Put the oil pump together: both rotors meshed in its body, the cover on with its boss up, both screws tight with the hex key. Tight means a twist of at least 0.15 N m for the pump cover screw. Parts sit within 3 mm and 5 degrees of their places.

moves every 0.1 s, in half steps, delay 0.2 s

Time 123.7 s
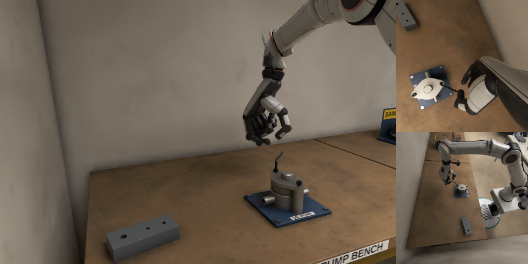C515 R557562443540584464427553543007t524546655i525587656m508561606r486557594l470555585e568474354

R493526453503492499500
R500530466
R508528480499498502500
R507516490
hold
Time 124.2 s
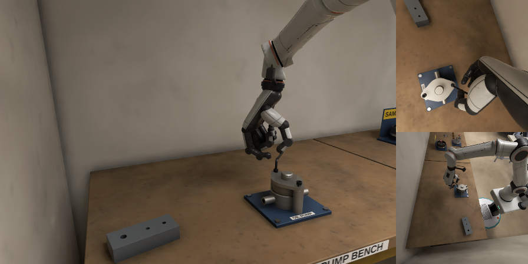C515 R556570433542585468425553539007t524546655i525587656m508561606r486557594l470555585e568467347

hold
Rt500503500i500498500
Rt500505500i500495500
hold
R501498498t500503500i500495500
Rt500502500i500495500m500501500
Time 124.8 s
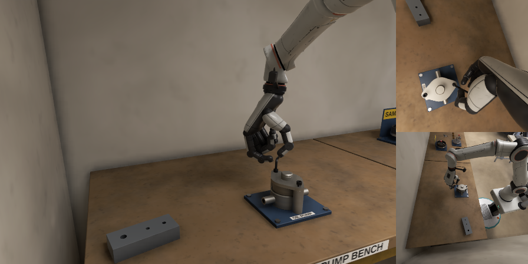C515 R556570433542585467424552539001t524550655i526584657m508561605r486557594l470555585e568467347

Rt500503500i501495500
Rt500503500i501494500
Rt500504500i501494500
Rt500500499i500499499
Rt500501498i500498498m500500499r500500498l500501499
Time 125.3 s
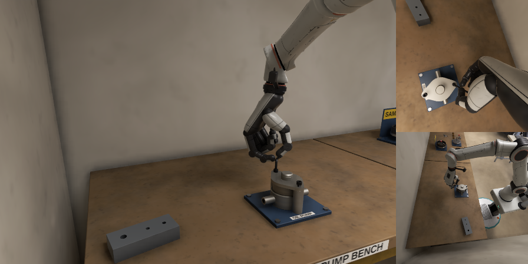C515 R556570433542585467424552539000t524554655i527577657m508562605r486557594l470555585e568467347

Rt501503497i501497497m500500496r500500496l501500496
Rt501506497i501495497m500500495r500500496l501500496
Rm500500495r500500496l501501496
Ri500495498m500500496r500500496l501501496
Rm500500496r500500496
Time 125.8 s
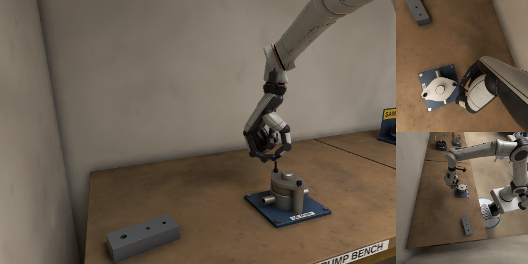C515 R556571433542585467424552539000t525555653i527576656m509562600r486557590l470556581e568467347

R501494498t500505498m500500496r500501496l500501497
R501484498t500506498i501494497m500500496r500501496l500501497
R501474498501502498500m500500496r500501496l500501497
R504474493503510499500m500500496r499501496l500501497
R504482488503518499500m500501496
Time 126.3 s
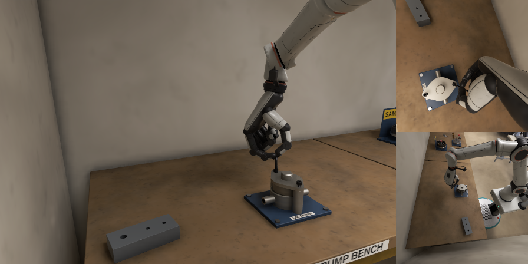C515 R556568433542585467425553540000t524555654i526575656m509562593r486558583l470558575e568467346

R507486483504526500500r499502498l500501498
R508488480504532500500
R510488476505534498500
R511490474508534497500m500501499r500502499
R509490473508534497500
